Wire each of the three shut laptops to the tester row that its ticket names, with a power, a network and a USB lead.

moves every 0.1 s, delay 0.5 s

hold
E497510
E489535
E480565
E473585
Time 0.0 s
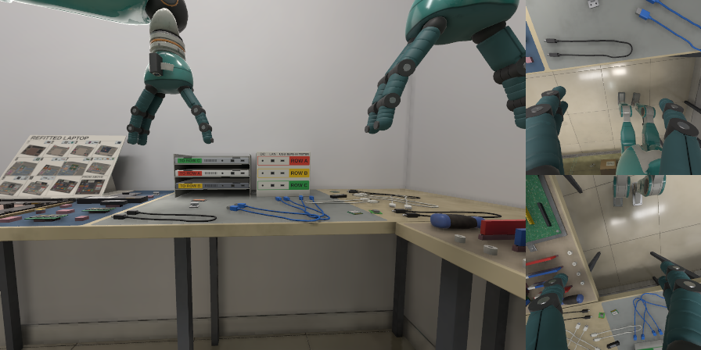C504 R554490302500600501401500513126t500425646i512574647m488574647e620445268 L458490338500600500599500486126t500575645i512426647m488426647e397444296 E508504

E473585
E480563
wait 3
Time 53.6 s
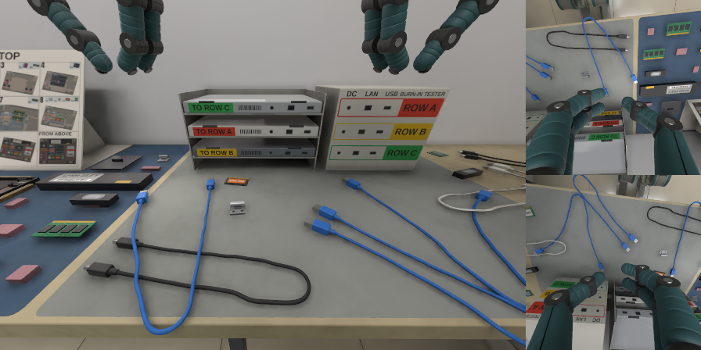C529 R540498304498599510401500485023t500480645i512519647m488520647e612451278 L464498304502599510401500515023t500521645i512481647m488480647e392454280 E500529

hold
Rm500503499
hold
B500497500
B500491500
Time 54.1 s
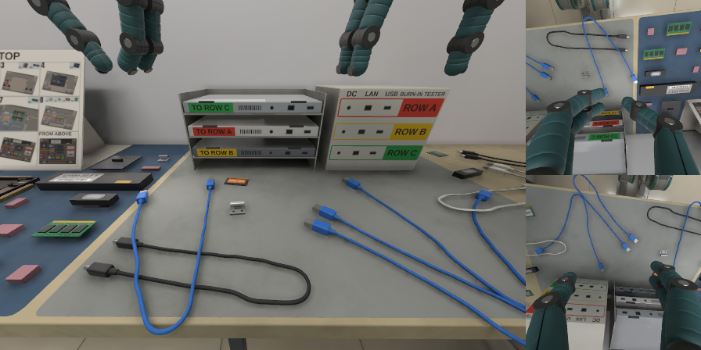C529 R539498304498599510401500485117t500432648i512566649m488565649e612451278 L464498304502599510401500515023t500521645i512481647m488480647e392454280 E500529

B500484500
B500478499
B500473499
B500469499
B500466500
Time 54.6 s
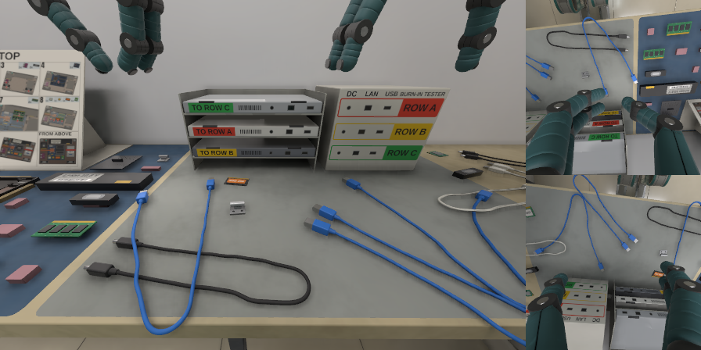C529 R539498304498599510401500485126t500425646i512573647m488574647e612451278 L464498304502599510401500515023t500521645i512481647m488480647e393454280 E500529

B500465500
B500465499
B500467499
B499469499
B499473500
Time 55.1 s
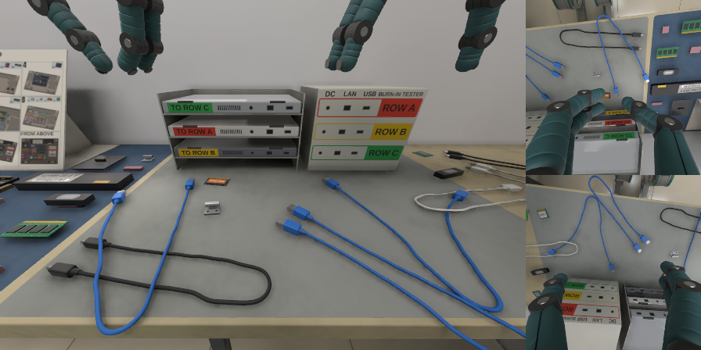C529 R539498304498599510401500485126t500425646i512573647m488574647e612451278 L464498304502599510401500515023t500521645i512481647m488480647e393454279 E500529

B500478500
B500483500
B500490499
hold
hold
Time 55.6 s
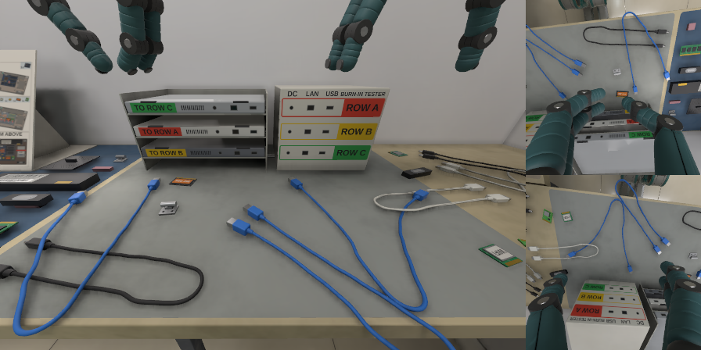C529 R539498304498599510401500485126t500425646i512573647m488574647e612451278 L464498304502599510401500515023t500521645i512481647m488480647e392454279 E500529

hold
hold
hold
R516510506500513500500t500505500i500495500m500495500
R531520512500525500500t500512500i500488500m500488500
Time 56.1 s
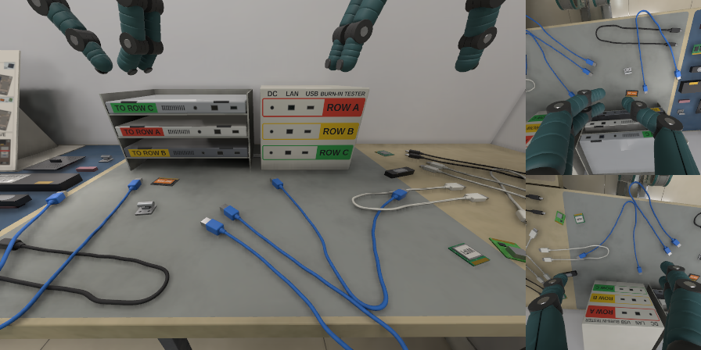C529 R539498304498599510401500485126t500425646i512573647m488574647e611451278 L464498304501599510401500515023t500521645i512481647m488480647e392454279 E500529

R538524514499530500500t500512500
R538523514499531501500t500510499i500489499m500489499
R538523514500531500500t500507500i500489500m500489500
R538523514500530500500t500506500i500489500m500489500
R538524514500530500500t500505500i500488500m500488500
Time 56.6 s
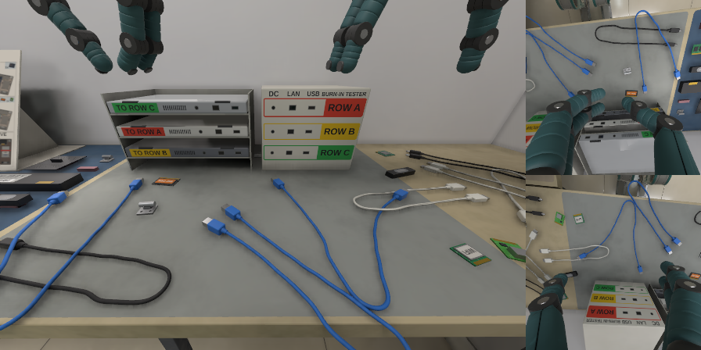C529 R542499305499599510400500492126t500426646i512573647m488573647e613452277 L464498304502599510401500515023t500521645i512481647m488480647e392454279 E500529

R537524514500530500500t500506500i500490500m500490500
R538524515500531500500t500507500i500495500m500495500e509502488
R537523515500531501500t500508500i500497500m500496500e508502489
R537522514501530500500t500501500i500499500m500499500
R537525513500529500500t500501500i500495500m500495500
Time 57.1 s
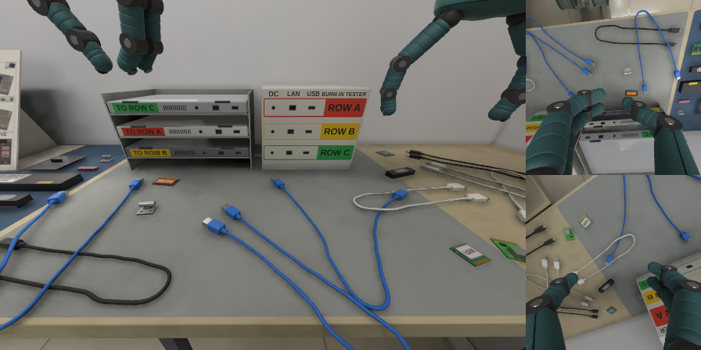C529 R565513313504600508414499552094t500442646i512553647m488553647e625457266 L464498304502599510401500515023t500521645i512481647m488480647e392454279 E500529

R536529514500524500500t500501500i500499500m500499500
R533532513501518500500
R525529509501510500500t500507500i500497500m500497500
R517522506500505500500t500504500i500501500m500501500
R509513503t500504500i500498500m500498500
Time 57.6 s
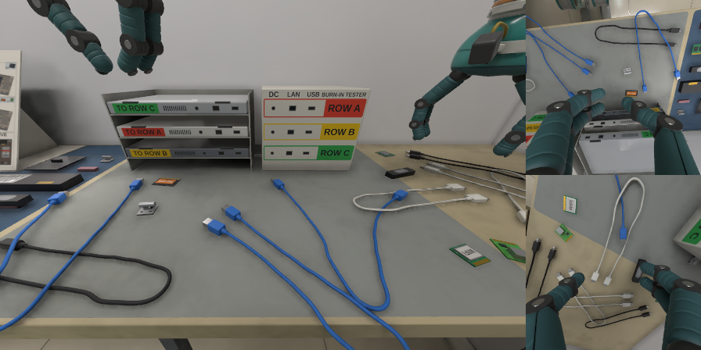C529 R585526321506600505456499590079t500449646i512545647m488545647e629460261 L464498304502599510401500515023t500521645i512481647m488480647e392454279 E500529

Rt500500499i500502500m500502500
R500500500
Rt500499500
R500500501502500500500
R499502506508500501500
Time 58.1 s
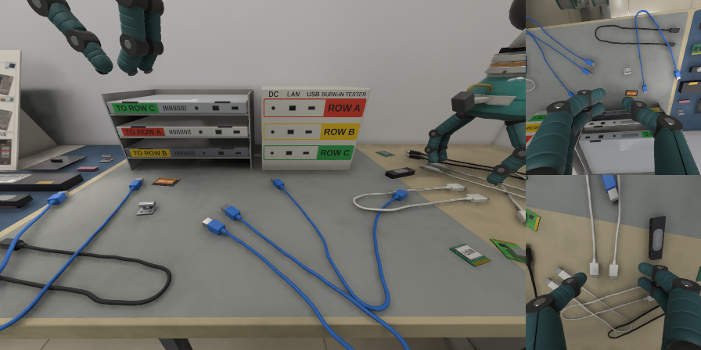C529 R598540326507600503479499598071t500454646i512542647m488543647e630465260 L464498304502599510401500515023t500521645i512481647m488480647e392454279 E500529

R499503511513500501500
R500503513510500501500
R499504514
R499508510
R500511504
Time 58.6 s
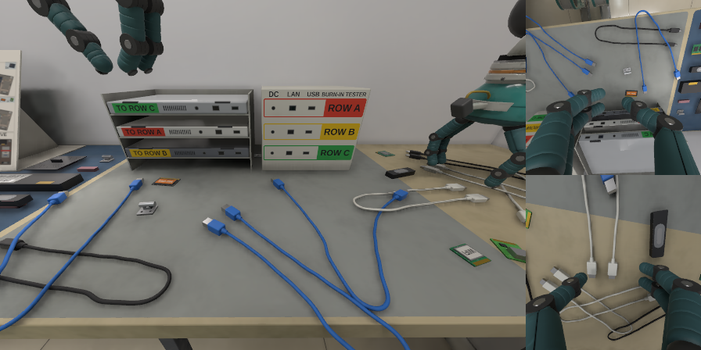C529 R599541327507600505479496598073t500454645i512544647m488544647e630465260 L464498304502599510401500515023t500521645i512481647m488480647e392454279 E500529

R500512499
R500510499
hold
R501502500
R500500496
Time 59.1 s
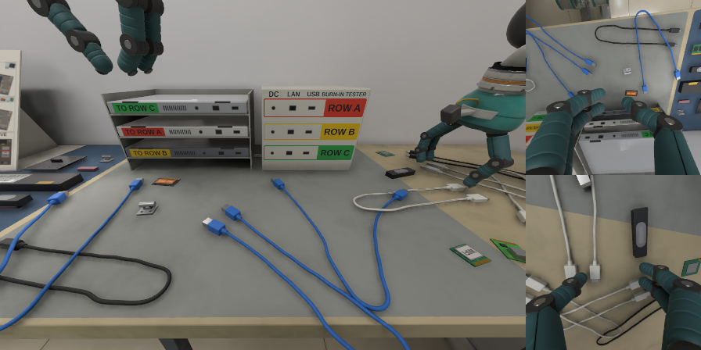C529 R598544333505599516479485597073t500454646i512544647m488544647e630467260 L464498304502599510401500515023t500521645i512481647m488480647e392454279 E500529

R501500492
R501500490
R501500489
R501500490
R501500491
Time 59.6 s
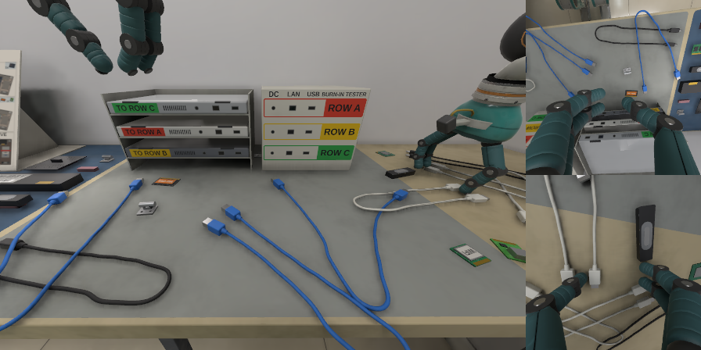C529 R598547333505598516479485597073t500454646i512544647m488544647e630469260 L464498304502599510401500515023t500521645i512481647m488480647e392454279 E500529

R500500494
hold
R500500503
R500500506
R499500505
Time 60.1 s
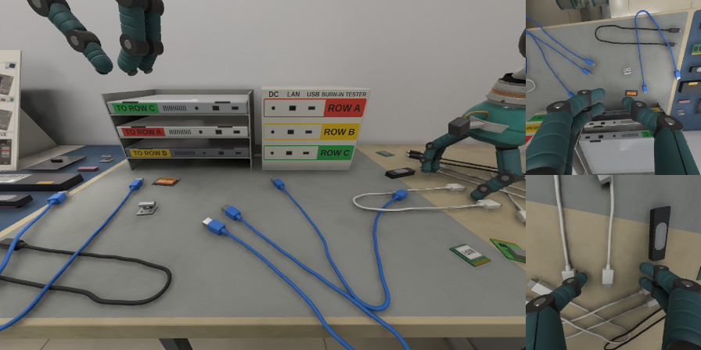C529 R599547328505598517479485597073t500454646i512544647m488544647e632467257 L464498304502599510401500515023t500521645i512481647m488480647e392454279 E500529

hold
hold
hold
R501500499493500499500t500506493i500492489m500492489e494499510
R501501499487500498500t500511488i500488484m500488484
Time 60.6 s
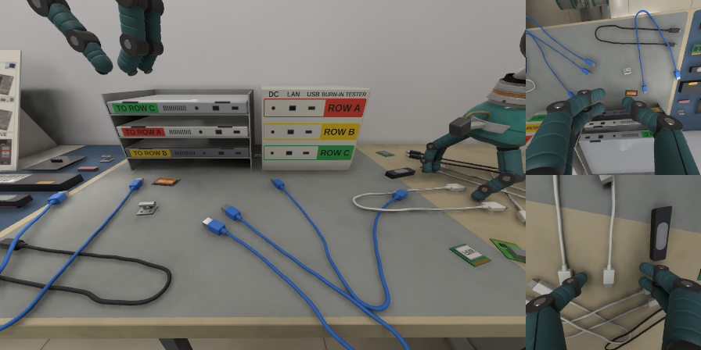C529 R599547328505598516479485597073t500454646i512544647m488544647e632467256 L464498304502599510401500515023t500521645i512481647m488480647e392454279 E500529

R499500499490500499500t500512485i500489486m500489486
R499501497t500510489i500490492m500490492
R501500497t500507494i500490497m500489497
R501501498i500491499
Rt500503500i500495500m500495500
Rt500505500i500497500m500497500
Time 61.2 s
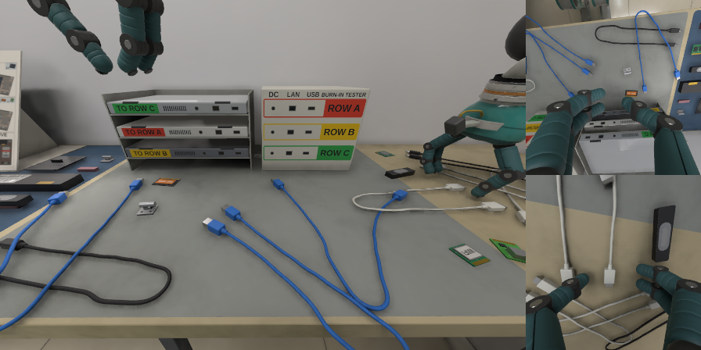C529 R599548328507600507479494598059t500460640i512536639m488536639e630468260 L464498304502599510401500515023t500521645i512481647m488480647e392454279 E500529

Ri500500499m500500499
Rt500505499i500499499m500498499
Rt500502500i500499500m500499500
Rt500501500i500498500m500498500
Rt500503498i500496499m500496499
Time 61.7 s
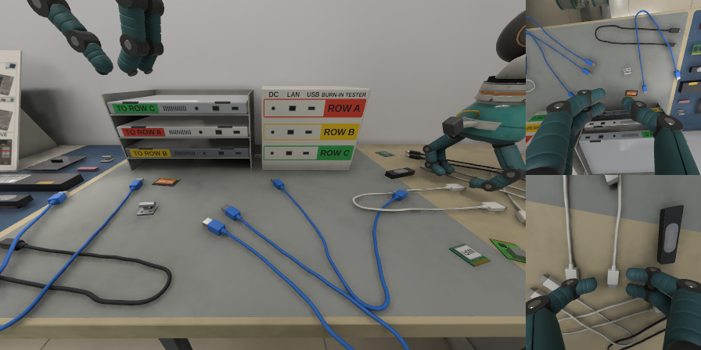C529 R599548327507600504479498598035t500471629i512523631m488523631e629468261 L464498304502599510401500515023t500521645i512481647m488480647e392454279 E500529

Rt500501500i500499500m500499500
Ri500501501m500501501
R500504499499500500500i500502501
R499509499
R499511500m500501500
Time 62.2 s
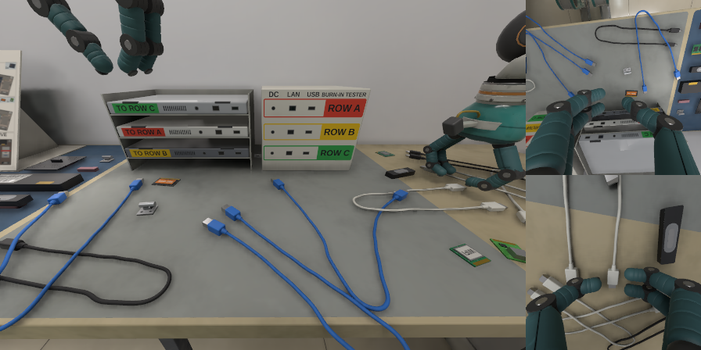C529 R599548327507600504479498598027t500477629i512521630m488521630e629468261 L464498304502599510401500515023t500521645i512481647m488480647e392454279 E500529

R499509500
R500508500
R500508500
R500505500
hold
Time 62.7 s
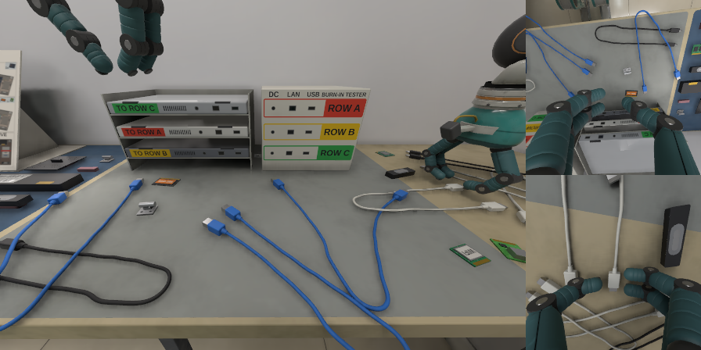C529 R599550326507600503479499598026t500478629i512521631m488521631e629469262 L464498304502599510401500515023t500521645i512481647m488480647e392454279 E500529

hold
R500503500
R500504500
R500504500i500501501
hold
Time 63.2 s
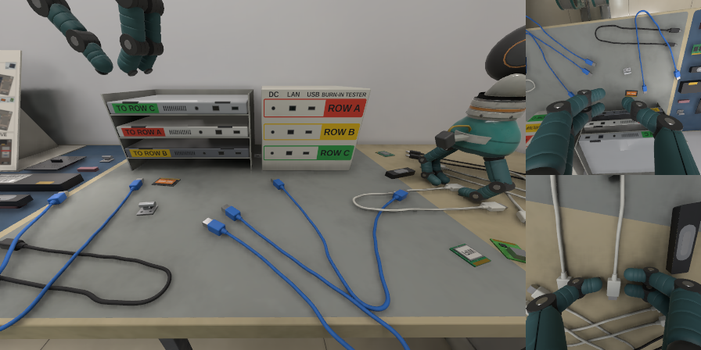C529 R599554326507600503479498598027t500478629i512521630m488521631e629471262 L464498304502599510401500515023t500521645i512481647m488480647e392454279 E500529

R500504499t500500501
Ri500502502
Rt500504501i500498502m500496500
Ri500496501m500495500
Rt500504501
Rt500503501i500496501m500495500
Ri500496501m500495500
Rt500502501m500495500
Rt500503501i500496501m500495500
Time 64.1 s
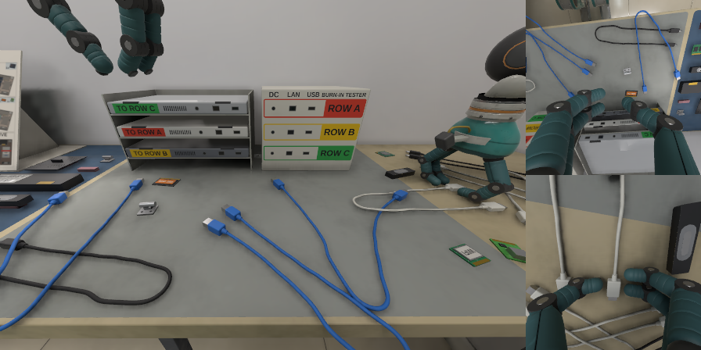C529 R599554327506600503479498598022t500480629i512520630m488519631e629471262 L464498304502599510401500515023t500521645i512481647m488480647e392454280 E500529

Rt500498501i500496501m500500499
Ri500496501m500501500
Ri500496501
Ri500496501
Ri500496501
